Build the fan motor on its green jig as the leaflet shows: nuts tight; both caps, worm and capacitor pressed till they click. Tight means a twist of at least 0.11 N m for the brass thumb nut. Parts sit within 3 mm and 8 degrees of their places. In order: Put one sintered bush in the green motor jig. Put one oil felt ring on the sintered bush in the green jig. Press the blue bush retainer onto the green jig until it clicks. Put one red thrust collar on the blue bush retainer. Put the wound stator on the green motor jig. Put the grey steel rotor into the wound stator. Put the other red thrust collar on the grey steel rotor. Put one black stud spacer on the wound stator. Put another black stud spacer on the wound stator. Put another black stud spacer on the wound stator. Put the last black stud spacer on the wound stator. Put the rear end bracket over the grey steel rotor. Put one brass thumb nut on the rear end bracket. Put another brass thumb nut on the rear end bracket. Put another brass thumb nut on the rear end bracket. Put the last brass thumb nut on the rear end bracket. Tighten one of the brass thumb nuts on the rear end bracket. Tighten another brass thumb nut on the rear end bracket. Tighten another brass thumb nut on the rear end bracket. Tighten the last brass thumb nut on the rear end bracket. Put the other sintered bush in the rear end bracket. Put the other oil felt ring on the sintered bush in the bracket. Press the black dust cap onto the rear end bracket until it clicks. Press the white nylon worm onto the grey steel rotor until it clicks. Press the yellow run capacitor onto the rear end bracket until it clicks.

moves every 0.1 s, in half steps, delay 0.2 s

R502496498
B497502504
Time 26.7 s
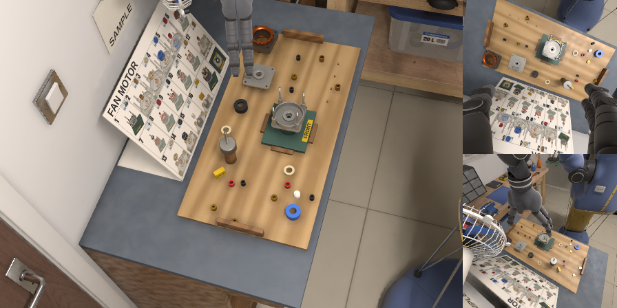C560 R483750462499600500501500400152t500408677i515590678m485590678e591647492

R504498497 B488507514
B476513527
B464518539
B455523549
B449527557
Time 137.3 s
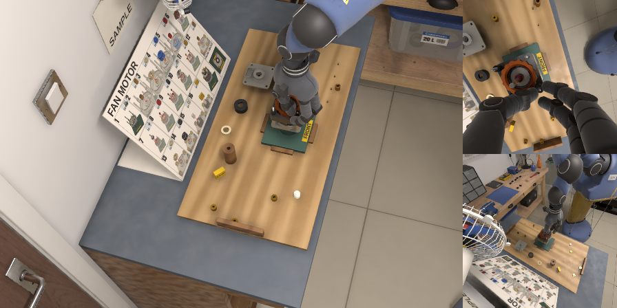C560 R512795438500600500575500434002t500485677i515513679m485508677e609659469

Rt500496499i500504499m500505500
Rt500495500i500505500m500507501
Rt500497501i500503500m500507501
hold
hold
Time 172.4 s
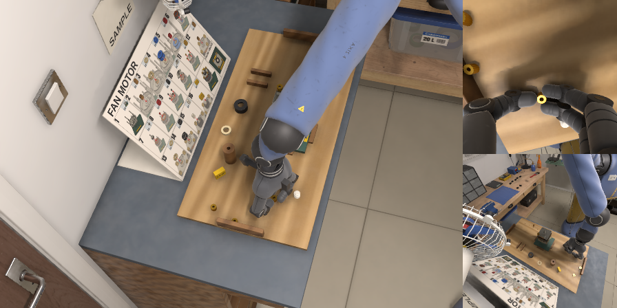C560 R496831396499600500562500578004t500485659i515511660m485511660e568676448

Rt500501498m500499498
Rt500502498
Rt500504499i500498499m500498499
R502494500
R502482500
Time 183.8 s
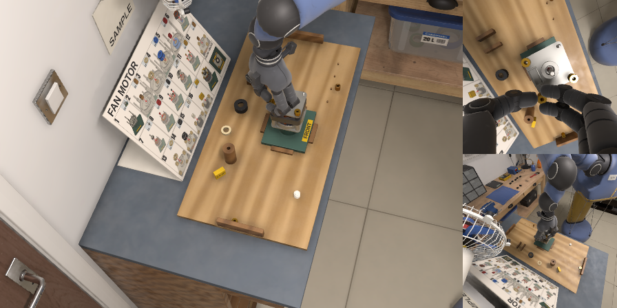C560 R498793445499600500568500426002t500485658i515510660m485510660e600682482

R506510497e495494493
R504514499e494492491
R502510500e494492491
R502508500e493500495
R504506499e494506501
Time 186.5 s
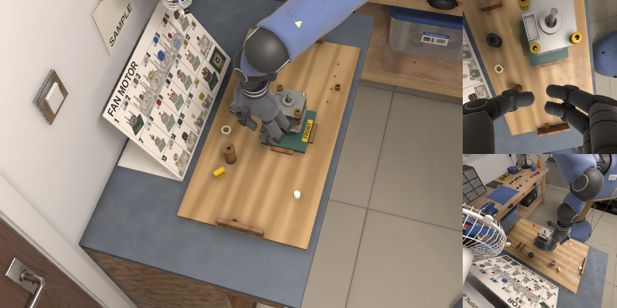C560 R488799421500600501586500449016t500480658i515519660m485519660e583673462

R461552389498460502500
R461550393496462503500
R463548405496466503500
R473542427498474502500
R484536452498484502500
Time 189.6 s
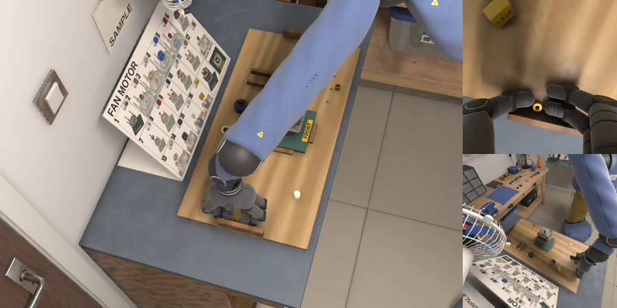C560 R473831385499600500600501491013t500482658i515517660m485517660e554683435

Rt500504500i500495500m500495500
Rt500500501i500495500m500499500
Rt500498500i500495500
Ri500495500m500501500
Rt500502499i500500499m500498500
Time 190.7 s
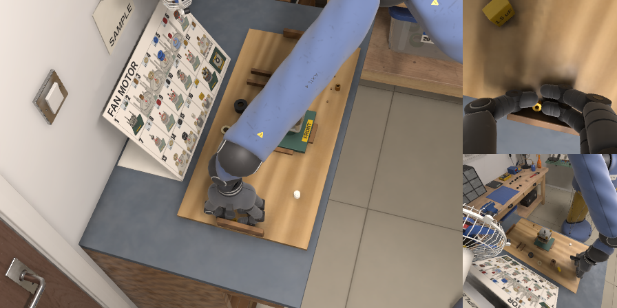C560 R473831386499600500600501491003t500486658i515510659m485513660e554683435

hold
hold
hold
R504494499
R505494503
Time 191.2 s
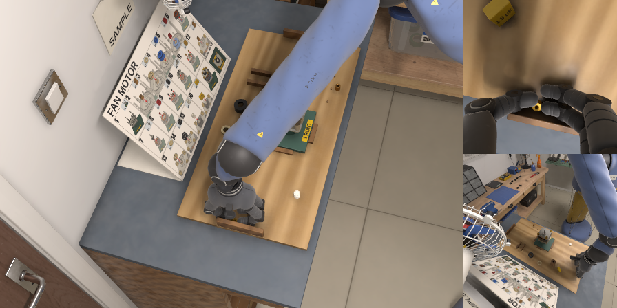C560 R473831385499600500600501491003t500486658i515510659m485513660e554683435

R505494507
R506494513
R507494517i500499500
R507496517t500501500
R507498515t500502501i500498501m500497501
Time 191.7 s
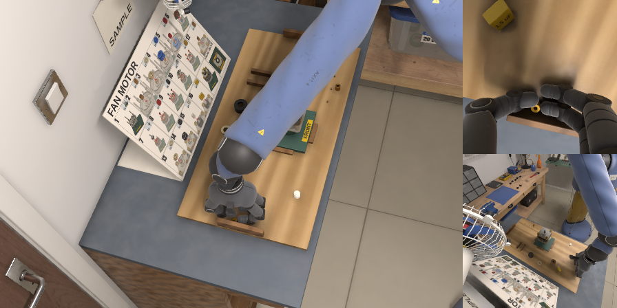C560 R474830388499600500600501491002t500487658i515510659m485512660e556683437

R506498513t500504501i500497501m500496501
R506498509t500504501m500496501
R505498503t500501499i500499499m500499499
Rt500502499i500498499m500498499
R502498500i500498499m500498499
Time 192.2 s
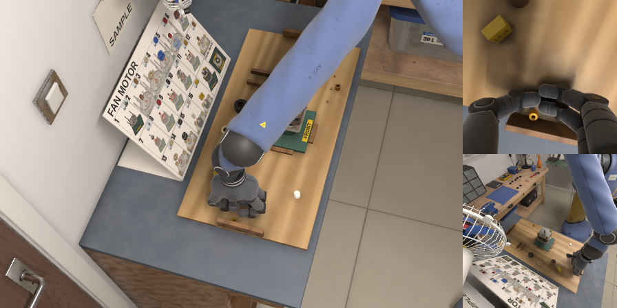C560 R475830391499600500600501491000t500491659i515507660m485508661e557683439

R502496500m500498499
Rt500499500i500501500m500501500
Rt500494500i500507500m500507500
R503496491t500489501i500511501m500512501
R499496484t500489501i500512501m500511501
R498498478
R496498478m500503500
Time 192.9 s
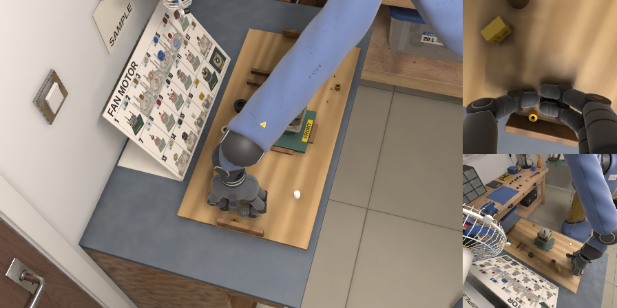C560 R475830390499600500600501491008t500484659i515514660m485515660e556683438

R497498482
R497496484
R498496490
R497496494
R496496499
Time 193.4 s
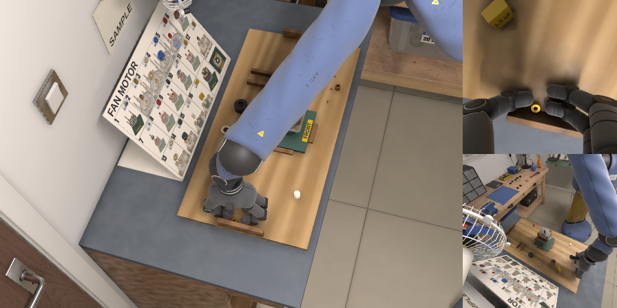C560 R473831385499600500600501491018t500479659i515519660m485519660e554683435

R492496501
R490496504
R489496504
R486498502
R484498503
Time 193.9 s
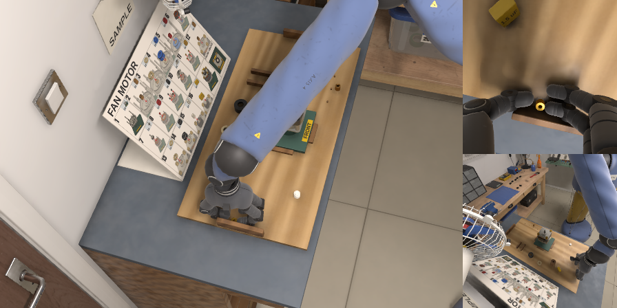C560 R471830386499600500600501491018t500479659i515519660m485519660e553683433

R481496505
R481496505
R483496505
R483496505
R485496505
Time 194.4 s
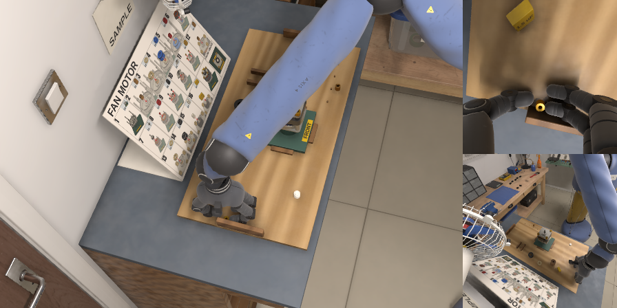C560 R466831387499600500600501491018t500479659i515519660m485519660e552685431

R487496504
R486496502
R490496502
R492496501
R494496503
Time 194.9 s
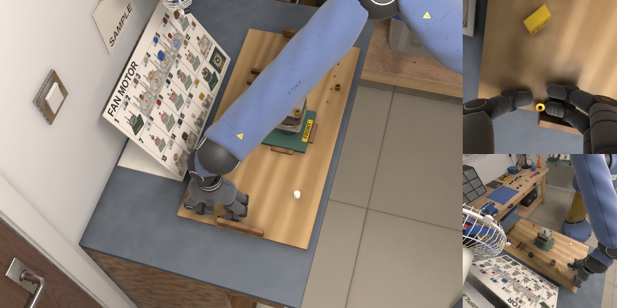C560 R461831389499600500600501491018t500479659i515519660m485519660e550686429

hold
hold
R499496496500474500500i500501500m500501500
R495496495500448500500t500496500i500504500m500504500e488512490
R495494493500436500500e489516494
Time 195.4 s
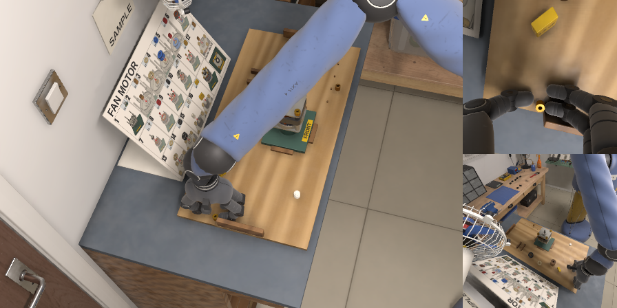C560 R460831389499600500600501493018t500479659i515519660m485519660e550685428

R497498492500436500500e488522500
R498496488500436502500e490512490
R500496488500436502500e490510490
R502494487500436500500e490510492
R506496487500436500500e492506489
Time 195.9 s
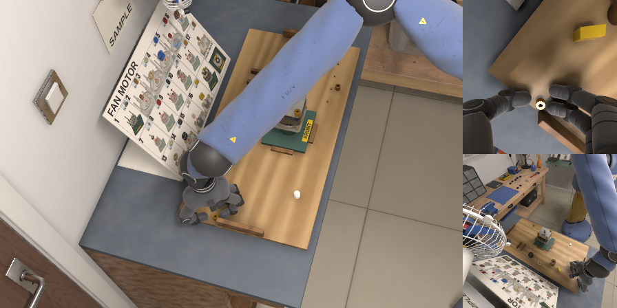C560 R458830387499600500584501554026t500475659i515523660m485523660e548687427

R508498488500436500500e493512497
R510498490500442500500e494510499
R507498495500464500500e495506497
R505496495500486500500
hold
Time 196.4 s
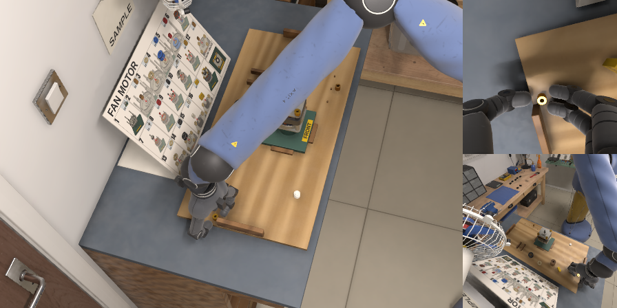C560 R459831385500600500547500588026t500475659i515523660m485523660e548687426

hold
Rt500506500i500496500m500496500
R502496500t500507500i500495500m500495500
Ri500495500m500495500
Rt500503500i500495500m500495500
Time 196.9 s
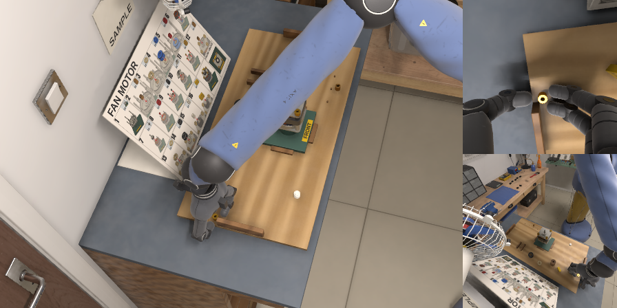C560 R459831384500600500546500589019t500479659i515520660m485520660e548687426

Rt500502500i500495500m500495500
Rt500503500i500495500m500495500
Rt500503500i500495500m500495500
Rt500504500i500495500m500495500
Rt500504500i500495500m500495500
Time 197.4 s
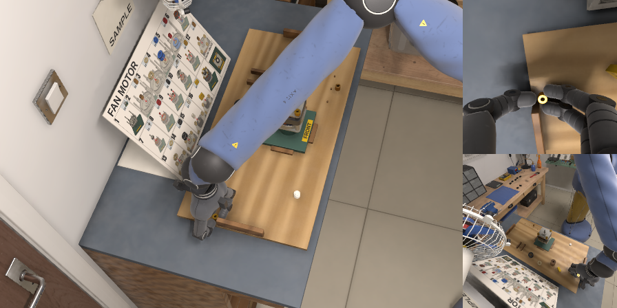C560 R459831384500600500546500589007t500484659i515513660m485513660e548687426

Rt500499500i500495500m500495500
Rt500501499i500499499m500499499
Rt500502498m500499498
hold
Rt500504499i500498499m500497499
R502494500t500503499
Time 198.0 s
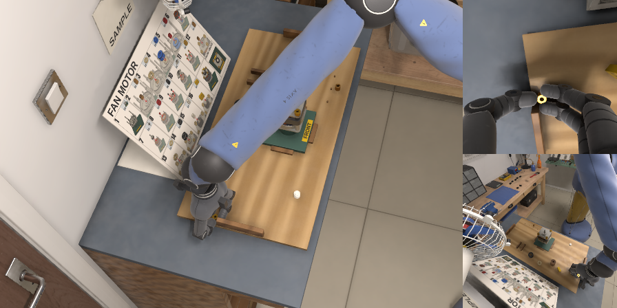C560 R459831384500600500546500589003t500485659i515510660m485511660e548687426

R500482500
R498466502
R501446504e509488507
R507432507500498500500e514494524
R522430523500494500500e523490539
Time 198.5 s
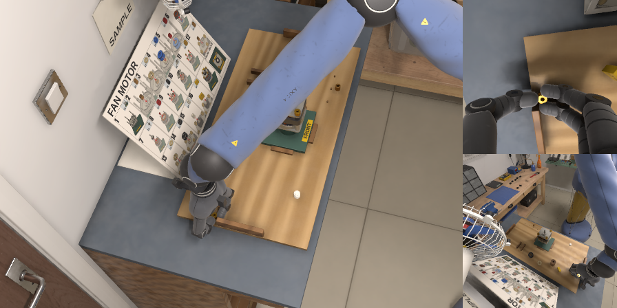C560 R459826385500600500546501589002t500486659i515510660m485510661e550684427

R538438542500490500500
R557442559500486500500
R571444573502482500500
R575442580502480500500
R573442583502480498500e569476569
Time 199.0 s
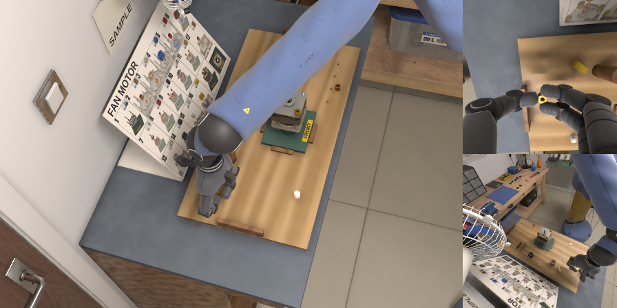C560 R470809397498600499536501593002t500486659i515510660m485510661e564676442

R571444583502480498500
R569446583502480498500
R571444581502480498500
R573442581502480498500
R571442583502478498500
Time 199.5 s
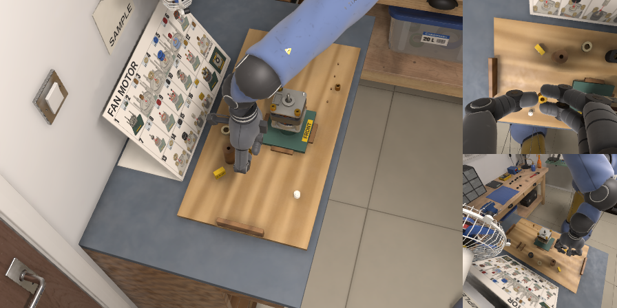C560 R487796417498600499520501598002t500486659i515510660m485510661e586669461

R571446585502478498500
R574460587502480498500
R576476588502480498500
R571496581504480497500
R561510569504482497500
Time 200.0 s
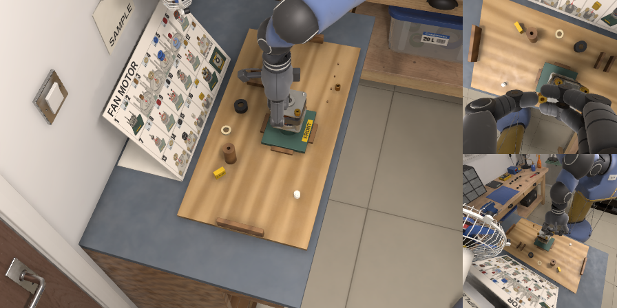C560 R506784439498600499501501600002t500486659i515510660m485510661e611664475

R543524549502488498500
R528532532502492498500e508508511
R515532516e494504501
R509522507e492506503
R506510501e493508505
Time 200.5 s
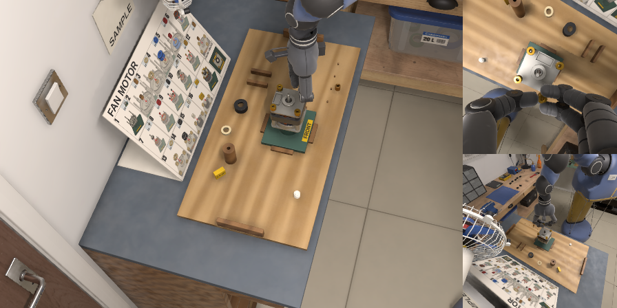C560 R518790453499600499489501599002t500486659i515510660m485510661e619665479

hold
hold
R502496500
hold
hold
hold
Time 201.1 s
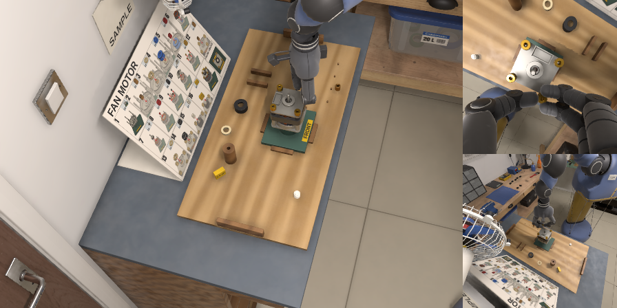C560 R518793454500600500489500599002t500486659i515510660m485510661e619665480

R502496500
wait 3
R504504499
R504512499
R502514500
R502512498
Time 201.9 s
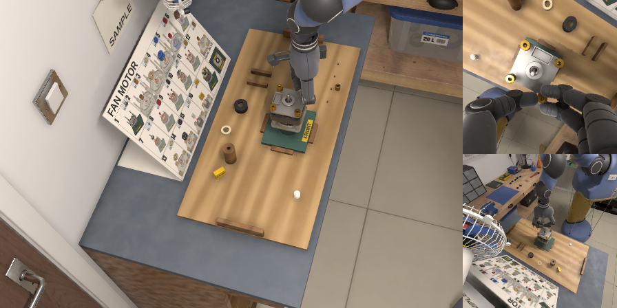C560 R518795454500600500489500599002t500486659i515510660m485510661e619666480

R504508497
R504506497
hold
hold
hold
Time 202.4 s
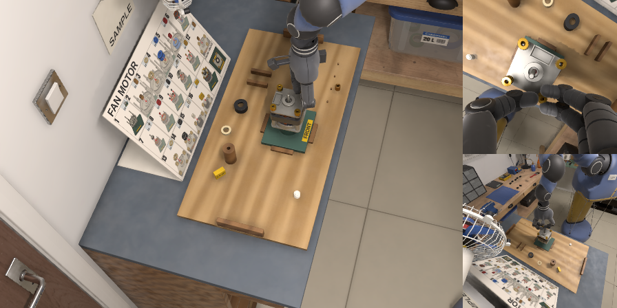C560 R518797454500600500489500599002t500486659i515510660m485510661e618667481

Rt500502499i500499499m500498499
R502498500t500499499i500503499m500502499
Rt500495500i500507500m500507499
Rt500494500i500508500m500508499
Ri500507500m500507500
Ri500503500
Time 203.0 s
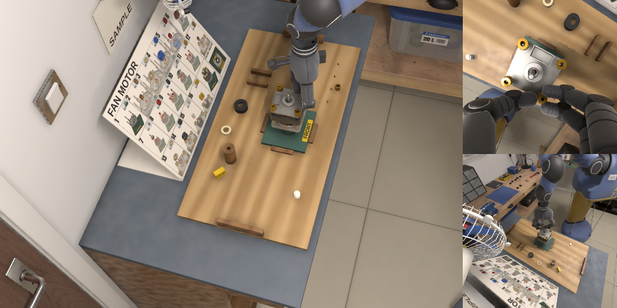C560 R518797454500600500489500599011t500482658i515516660m485516659e618667481

R504496497m500501500
hold
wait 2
R502480500
R502462500
R504446499
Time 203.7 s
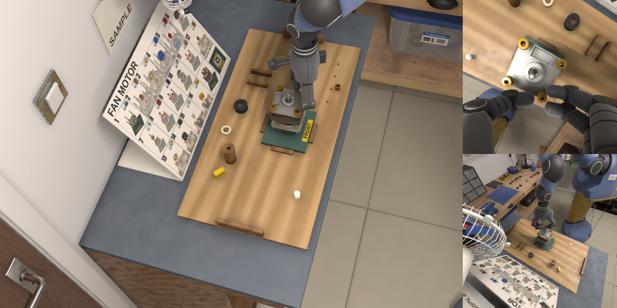C560 R518797454500600500489500599017t500480658i515519660m485519660e618667481

R504438499
R504440499
R502452500
R502472498
R502488498
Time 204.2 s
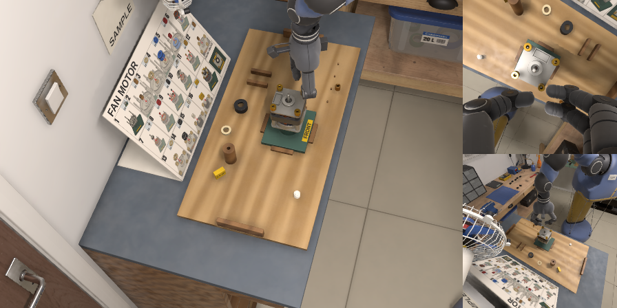C560 R518782454499600500489500599017t500480658i515519660m485519660e623660477

hold
hold
hold
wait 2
R504496499
hold
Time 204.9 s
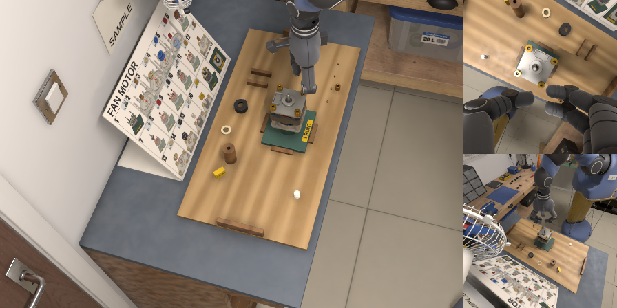C560 R518781454500600500489500599017t500480658i515519660m485519660e623659476

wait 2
Rt500498503i500503503m500502503
Rt500486512i500517514m500517514
Rt500460521i500543521m500543521
Rt500441516i500558515m500558515
Rt500447505i500551504m500551504
Rt500471497
Rt500486496i500513497m500513497
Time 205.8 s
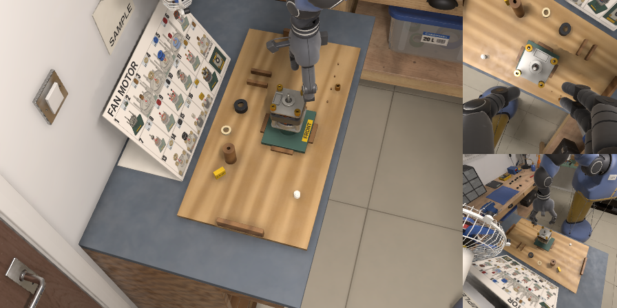C560 R518781454500600500489500599117t500430681i515570682m485570682e623659476

hold
Rt500495499
Rt500498500
Rt500501500
R504494497t500501500
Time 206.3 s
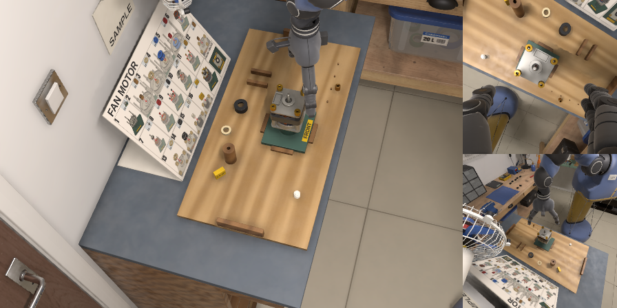C560 R518781454500600500489500599152t500407676i515590678m485590678e623659476

R504492499t500507500i500494500m500494500
R502492502500496502500t500512500i500489500m500489500
R501494504t500512500i500489500m500489500
R501496504502496500500t500509499i500490499m500490499
R501498504502496500500t500507499i500490499m500490499
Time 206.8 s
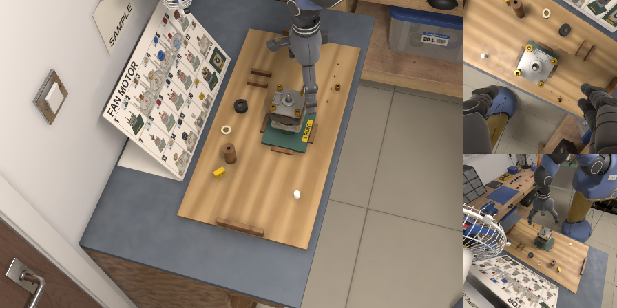C560 R518780454499600500487500599135t500421677i515578679m485578679e624659476

R499498504502494502500t500506500i500489500m500490500
R501496506502494502500t500506500i500488500m500488500
R501496506502496502500t500507500i500488500m500488500
R501496504502496502500t500508500i500488500m500489500
R501496504502496500500t500508500i500488500m500488500
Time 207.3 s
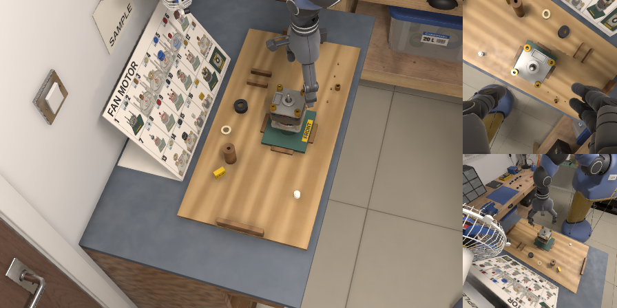C560 R518781456499600502483498598109t500430677i515562678m485562678e623658475

R501496504502496500500t500508500i500488500m500488500
R501496504500494502500t500509500i500488500m500488500
R501496504500494502500t500509500i500488500m500488500
R501496506502496502500t500510500i500488500m500488500
R499498504502496502500t500510500i500495500m500495500
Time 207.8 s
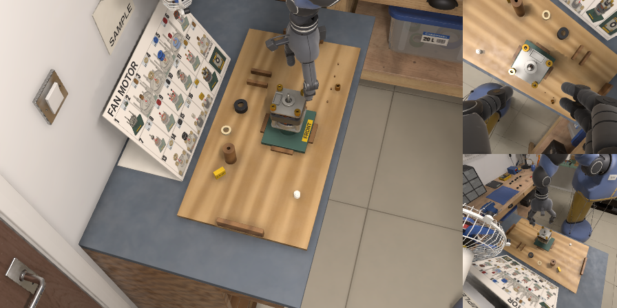C560 R517780457498600503478497598079t500443677i515544678m485544678e623657474

R501498504502496500500t500512500i500495500m500495500
R501496504502496500500t500512500i500496500m500496500
R501496504502496502500t500507500i500499500m500499500
R501496506502494502500t500504499i500494499m500494499
R501496506t500502500i500499500m500498500
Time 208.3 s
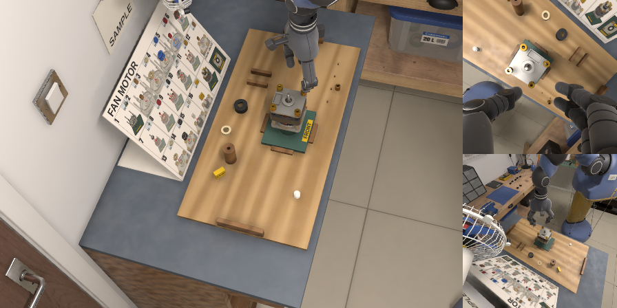C560 R516781459497600505474495596054t500460677i515536678m485536678e623656473

R501496504502496500500t500504500i500497500m500497500
R501496504502494500500t500510499i500494499m500493499
R501496504502494502500t500501500i500501500m500501500
R501496504502496502500t500499500
R501496504502496502500
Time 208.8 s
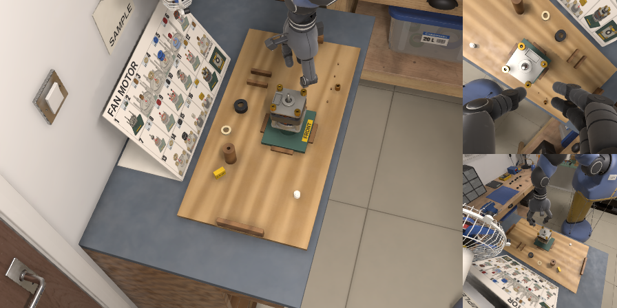C560 R516781461497600506470493595041t500467676i515530677m485530678e622656473

R501496504502496500500
R501496504502496500500
R501498504502496502500
R501498506502494502500
R501496506
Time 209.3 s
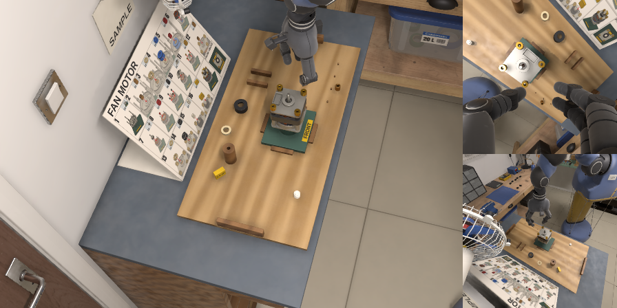C560 R515781462496600508466491594048t500464676i515534678m485534678e622655472

R501500504500496500500
R502512500
R502522500
R504524499
R504522499
